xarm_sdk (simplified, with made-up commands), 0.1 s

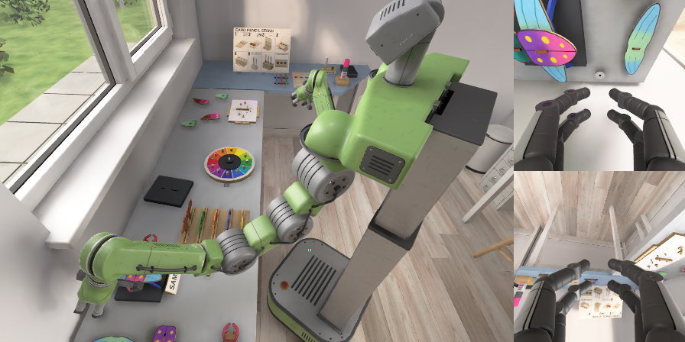R 526 -460 149, 51 -40 -76, 62 79 0, 25, tips 18 -21 146, 18 20 146, -18 20 146, -18 -20 147. L 396 707 144, 38 28 -88, -59 80 -1, 26, tips 18 21 146, 18 -21 147, -18 -21 147, -18 21 147. Base. Camera -72 652 840, 44 -56 -70, -78 -63 2
right.set_servo_cartesian([526.4, -460.4, 148.5, 179.8, 40.2, 141.7])
right.set_gripper_position(169)
right.move_thumb(18.3, -20.7, 146.5)
right.move_index(18.4, 20.4, 146.3)
right.move_middle(-18.4, 19.9, 146.4)
right.move_ring(-18.4, -20.2, 146.8)
left.set_servo_cartesian([395.7, 706.5, 144.2, -179.6, 28.1, -143.4])
left.set_gripper_position(178)
left.move_thumb(18.3, 21.1, 146.5)
left.move_index(18.4, -21.2, 146.8)
left.move_middle(-18.4, -20.7, 146.7)
left.move_ring(-18.4, 20.6, 146.8)
base.move(0.0, 0.0, 0.0)

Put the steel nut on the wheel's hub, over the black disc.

right.set_servo_cartesian([526.6, -460.7, 148.3, 179.8, 40.2, 141.7])
right.set_gripper_position(172)
right.move_thumb(18.6, -21.1, 146.3)
right.move_index(18.4, 21.2, 146.5)
right.move_middle(-18.4, 20.2, 146.5)
right.move_ring(-18.4, -20.0, 146.5)
left.set_servo_cartesian([408.0, 714.8, 126.0, -179.6, 28.2, -143.4])
left.set_gripper_position(253)
left.move_thumb(18.3, 26.6, 146.4)
left.move_index(18.4, -26.8, 146.8)
left.move_middle(-18.4, -27.2, 146.7)
left.move_ring(-18.4, 27.0, 146.7)
base.move(0.0, -0.2, 0.0)
